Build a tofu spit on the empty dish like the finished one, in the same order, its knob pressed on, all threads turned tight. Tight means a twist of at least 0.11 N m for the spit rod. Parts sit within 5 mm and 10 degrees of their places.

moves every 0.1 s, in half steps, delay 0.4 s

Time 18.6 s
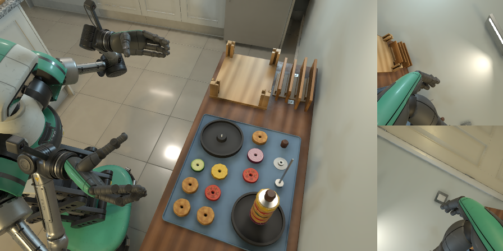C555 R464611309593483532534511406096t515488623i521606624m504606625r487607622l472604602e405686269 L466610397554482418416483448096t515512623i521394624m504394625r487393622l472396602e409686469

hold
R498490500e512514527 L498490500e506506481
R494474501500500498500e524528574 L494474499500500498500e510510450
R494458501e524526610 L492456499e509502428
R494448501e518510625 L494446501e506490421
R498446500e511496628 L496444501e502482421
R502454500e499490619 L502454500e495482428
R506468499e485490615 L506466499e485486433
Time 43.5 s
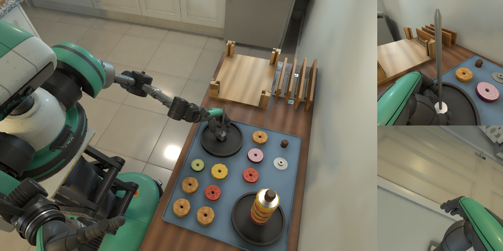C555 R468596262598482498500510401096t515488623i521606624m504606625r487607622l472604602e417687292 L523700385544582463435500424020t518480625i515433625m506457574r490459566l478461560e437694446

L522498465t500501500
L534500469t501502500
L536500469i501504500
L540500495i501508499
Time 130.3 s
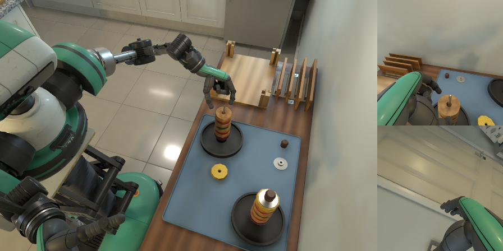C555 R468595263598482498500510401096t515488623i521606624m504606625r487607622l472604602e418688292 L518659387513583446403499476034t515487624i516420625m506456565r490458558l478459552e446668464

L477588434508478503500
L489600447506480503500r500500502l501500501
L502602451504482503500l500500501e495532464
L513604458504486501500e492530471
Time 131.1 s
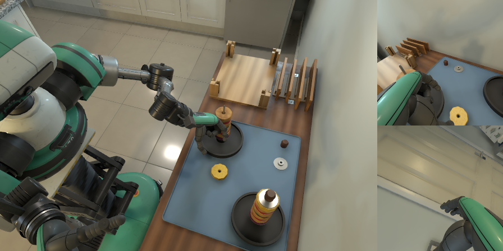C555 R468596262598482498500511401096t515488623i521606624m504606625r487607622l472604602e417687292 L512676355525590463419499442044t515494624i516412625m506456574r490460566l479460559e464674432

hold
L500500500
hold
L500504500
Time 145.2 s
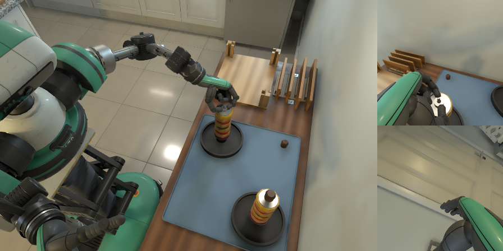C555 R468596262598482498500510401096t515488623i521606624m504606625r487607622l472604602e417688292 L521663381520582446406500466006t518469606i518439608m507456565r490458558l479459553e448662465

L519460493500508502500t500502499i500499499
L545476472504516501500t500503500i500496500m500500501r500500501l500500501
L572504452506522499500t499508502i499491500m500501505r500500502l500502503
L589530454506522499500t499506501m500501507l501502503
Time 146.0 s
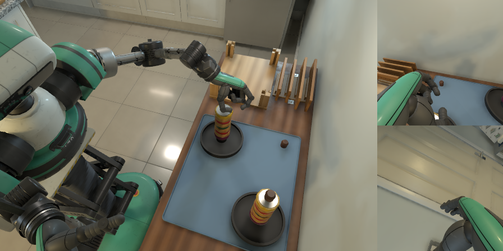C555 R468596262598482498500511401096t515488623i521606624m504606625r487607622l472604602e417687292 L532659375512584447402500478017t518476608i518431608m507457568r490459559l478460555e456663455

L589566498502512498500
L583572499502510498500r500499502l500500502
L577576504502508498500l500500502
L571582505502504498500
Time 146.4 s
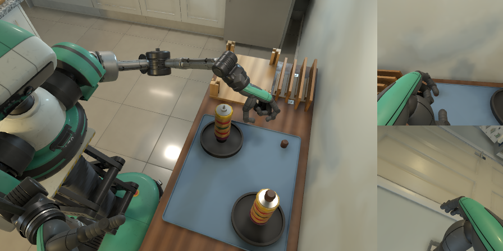C555 R468596262598482498500510401096t515488623i521606624m504606625r487607622l472604602e417687292 L551670372504586448400499492019t517477606i517429607m507457574r490461563l478461557e463665444

L565582506502502498500
L549568508
L533550508
L517528506
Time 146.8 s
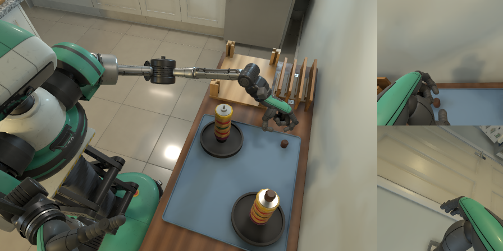C555 R468596262598482498500511401096t515488623i521606624m504606625r487607622l472604602e417687292 L568685372499586449400499500019t517477606i517429607m507457574r490460566l478461559e468665432

hold
hold
hold
L502520500
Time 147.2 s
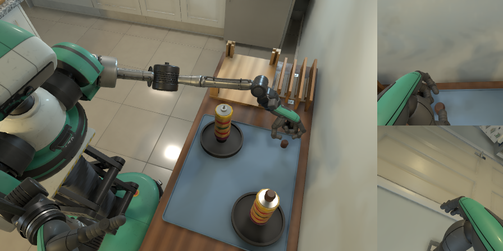C555 R468596262598482498500511401096t515488623i521606624m504606625r487607622l472604602e417687292 L577698372499587450400499501019t517477606i517429607m507457574r490460566l478461560e471663421

L502538500
L500542500
L500534500
L500520500
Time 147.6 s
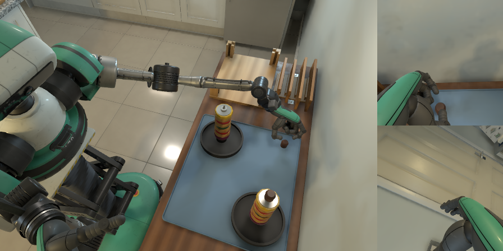C555 R468596262598482498500510401096t515488623i521606624m504606625r487607622l472604602e417687292 L577699373500587450400500500019t517477606i517429607m507457574r490460566l478461560e471663420

hold
hold
hold
Lt500495500i500505500
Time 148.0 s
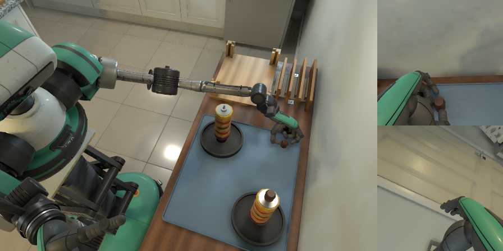C555 R468596262598482498500510401096t515488623i521606624m504606625r487607622l472604602e417688292 L577707373500587450400500500019t517477606i517429607m507457574r490460566l478461560e471664418

hold
Li501505500
Li501505500
Lt500503500i500501500
Lt500500499i500502499m500500499r500500499l500500499
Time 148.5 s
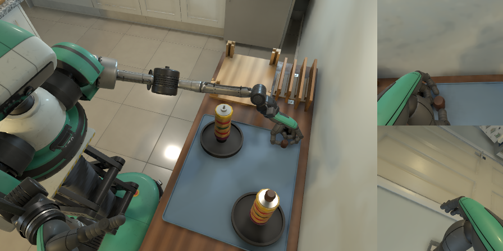C555 R468596262598482498500510401096t515488623i521606624m504606625r487607622l472604602e417688292 L577707373500587450400500500015t517475606i517432608m507457574r490460566l478461560e471664417

Lt500498499m500500497r500500497l501500497
Lt501496499i501504499
L498486500m500500497r500500497l501499497
L494462501i500505499m500500497r500500497
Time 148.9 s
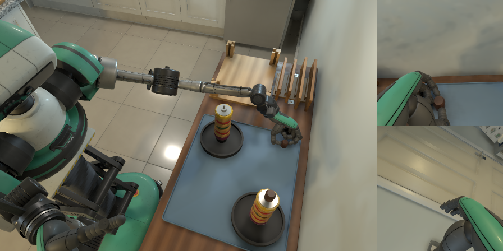C555 R468596262598482498500510401096t515488623i521606624m504606625r487607622l472604602e417688292 L577707373500587450400500500013t517474606i518435608m507457574r490460566l478461560e471664417

L478438505500504500500t500497499m500500497l500500498e494502547
L455424508500508500500i501505498m500500497r500500497l500500498
L435418511500510500500m500500497r500499498l500500498
L425412512498510502500
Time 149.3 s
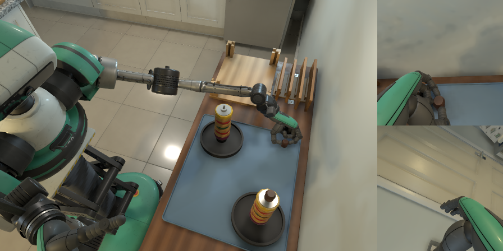C555 R468596262598482498500511401096t515488623i521606624m504606625r487607622l472604602e417688292 L577705373500587450400500500011t518472606i518436608m507457570r490460562l479460556e471665418

L421412512498512502500m500499498r500499499l500499499
L421414512498512502500
L421414512500512502500m500499499r500499499l500499499
L423414512500512502500
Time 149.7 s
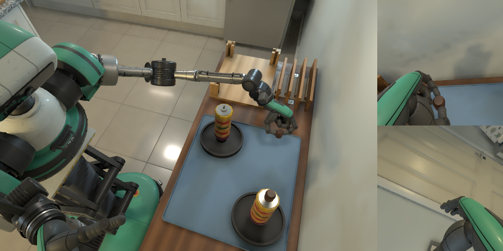C555 R468596262598482498500510401096t515488623i521606624m504606625r487607622l472604602e418688292 L567689374498587450400501505010t518472606i518436608m507456566r490460559l479460553e468666430

L423412512500512500500
L421414512498514502500
L417420513498514502500e483472541
L409434514500514502500
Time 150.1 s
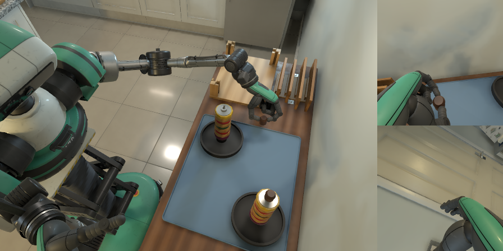C555 R468596262598482498500510401096t515488623i521606624m504606625r487607622l472604602e418688292 L551672377494587451401500512011t518472606i518436608m507455565r490459558l478459552e463665443

L413456513500512502500
L427482512500510502500
L450498506
L478502503
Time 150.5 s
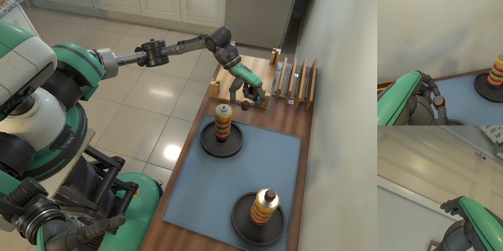C555 R468596262598482498500510401096t515488623i521606624m504606625r487607622l472604602e417688292 L534655379490587451402501521011t518472606i518436608m507455565r490458558l478459552e460661452

hold
hold
hold
hold
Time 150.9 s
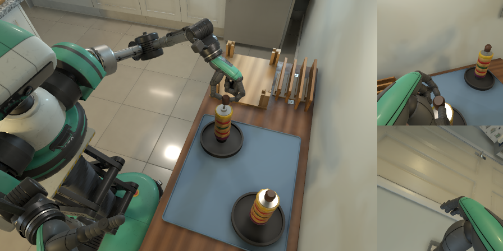C555 R468596262598482498500510401096t515488623i521606624m504606625r487607622l472604602e417688292 L520652381487587452403500526011t518472606i518436608m507455565r490458558l478459552e454659460

L498504500501500508500
L498510500502500514500
L498518500502500512500t499498499i500504499r499499500
L500524500503500508500
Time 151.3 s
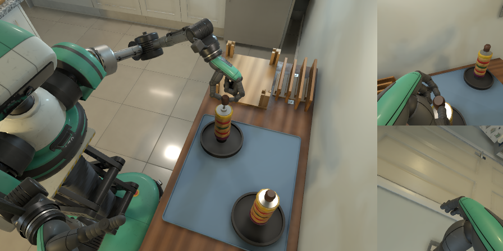C555 R468596262598482498500510401096t515488623i521606624m504606625r487607622l472604602e417688292 L520652381487587452403500526011t518472606i518436608m507455565r490458558l478459552e453659461

L500522500504500503500
L498518498508502499500i501504498m500500501l501501501
L498510498519502493500
L498502498531504490500
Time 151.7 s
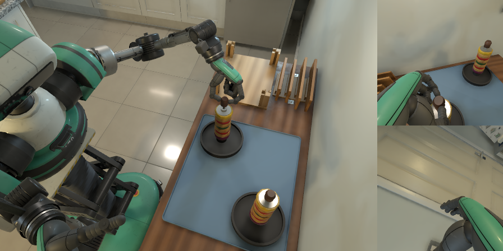C555 R468596262598482498500511401096t515488623i521606624m504606625r487607622l472604602e417687292 L520654381480586453404492526011t517472607i518436608m507455565r490458558l478459552e454659460

L499500496537504489500
L499502496539504489500
L499502496539502491500
L499502496537502491500
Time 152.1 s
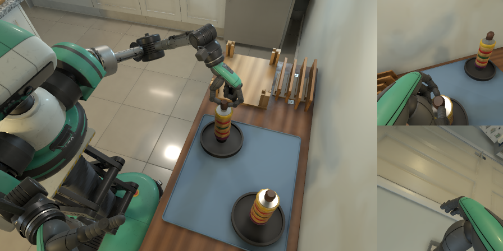C555 R468596262598482498500510401096t515488623i521606624m504606625r487607622l472604602e417687292 L520658382482591462404491526010t517471606i518436607m507455566r490458558l479459553e455659459

L500506498529504492500
L500510498521504493500
L498518498514502496500
L498528500
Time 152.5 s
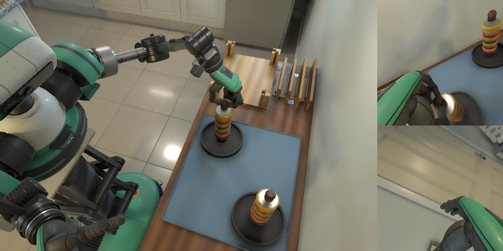C555 R468596262598482498500511401096t515488623i521606624m504606625r487607622l472604602e417688292 L520658382488599489404491526010t517471606i518436607m507455566r490458558l479460553e461656453

L500532502
L500532502t499500500m500501502r500500501
L498540502t500499500
L498546502
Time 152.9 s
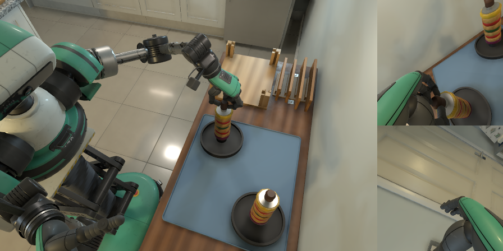C555 R468596262598482498500511401096t515488623i521606624m504606625r487607622l472604602e417688292 L520660382492600502404491526010t517471606i518436607m507455565r490458558l479460553e463654449

L498546502
L496542503
L496532503
L496518503
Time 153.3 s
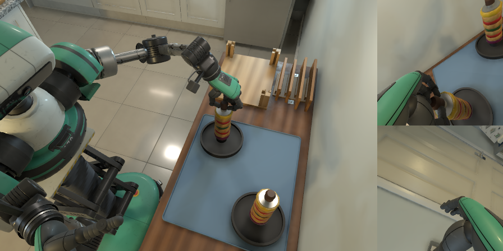C555 R468596262598482498500511401096t515488623i521606624m504606625r487607622l472604602e417688292 L520661382494600502404494526010t518471606i518438607m507454561r490458559l479460553e463655450

L496506503
L496494503
L498488502
L498486502
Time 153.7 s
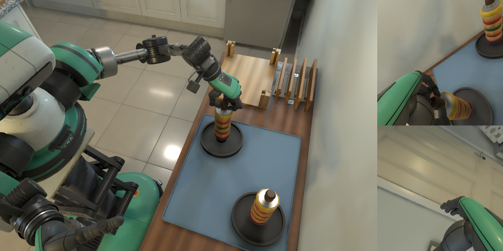C555 R468596262598482498500511401096t515488623i521606624m504606625r487607622l472604602e417688292 L520661382493600502404493526010t518471607i518438607m507454561r490458559l479460553e463655450

L498486502
hold
hold
hold
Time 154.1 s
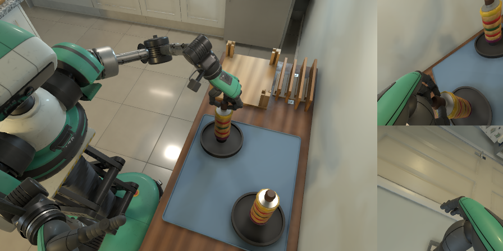C555 R469596262598482498500511401096t515488623i521606624m504606625r487607622l472604602e417688292 L520659382491600503404491526010t518471607i518436608m507456566r490458559l479460553e464654449

Li500503499
L498494500t500500499i500501500
Lt500501500i500499500
L500492500t500502500i500499499
L500480500t500503500i500498499
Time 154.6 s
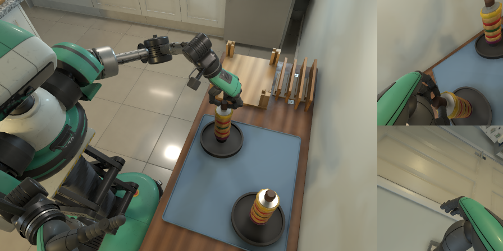C555 R468596262598482498500511401096t515488623i521606624m504606625r487607622l472604602e417687292 L520658382491600503404491526010t518471607i518436608m507456566r490458559l479460553e464654449

L500466502498500500500t500503500i500498499
L508450513494498499500t499505500i499494500m500500502r500501502l500500502
L516442526488494500500t498509500i499490500m500501505r500502503l500501504
L528454547478490501500t498510502i498489502m500500506r500501504l500501504e489486524
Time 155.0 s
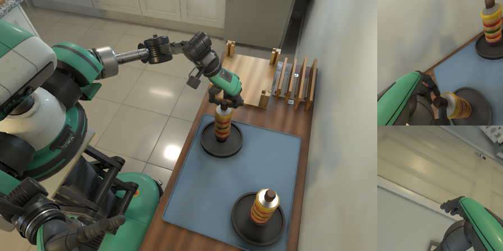C555 R468596262598482498500510401096t515488623i521606624m504606625r487607622l472604602e417687292 L520657382491600502404491526012t518473607i518434608m507456566r490458559l479460553e464654448

L538472562470488500500i499493501m500500505r500501504l501501503e475496542
L543484569468486500500r500500502l500500502
L543486569467486498500r500500502l500500502
L543486565469486498500
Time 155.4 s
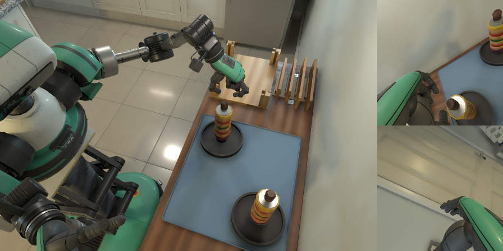C555 R468596262598482498500511401096t515488623i521606624m504606625r487607622l472604602e417687292 L522646385492600496403493524024t517481607i517426608m507457570r490459562l478460556e465650448

L538488562472486500500m500500501
L528490547478490499500r500500501
L518494532484492500500
L510496515
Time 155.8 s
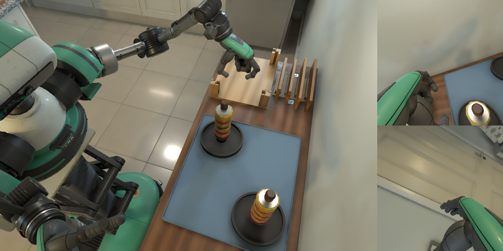C555 R468596262598482498500510401096t515488623i521606624m504606625r487607622l472604602e417687292 L531643399494596472401498516032t516486609i516421609m507456573r490460565l478461559e460650456

hold
hold
hold
hold
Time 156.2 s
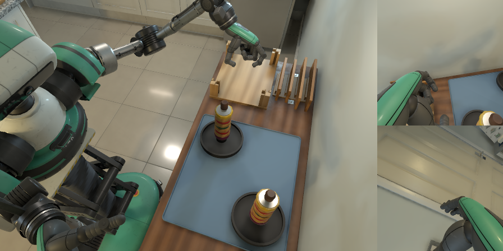C555 R468596262598482498500510401096t515488623i521606624m504606625r487607622l472604602e417687292 L537641407496591458400500509032t516486609i516421609m507456574r490460566l478461560e456651460

hold
hold
hold
hold
